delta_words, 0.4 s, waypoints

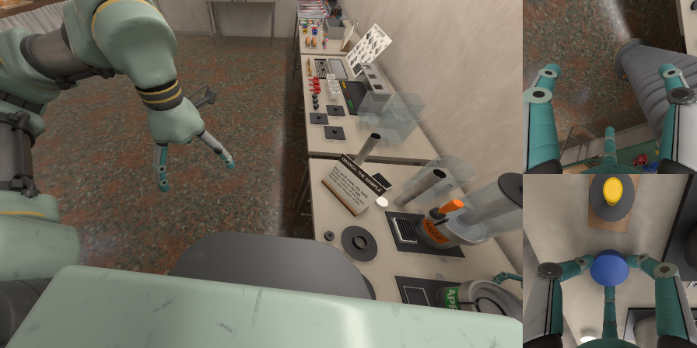R 777 684 9, 0 100 0, -81 0 59, 51, tips 0 -34 146, 29 17 147, -29 17 146. L -153 304 256, 0 100 0, 100 0 -10, 142, tips 0 82 147, 71 -41 147, -71 -41 147. Base. Camera 1525, 0 81 59, 100 0 0

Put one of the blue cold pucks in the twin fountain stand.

R left 1 up 41 cw 1 close 15t500514495i483490493m517490494 L near 1 tipaway 0 B499500500
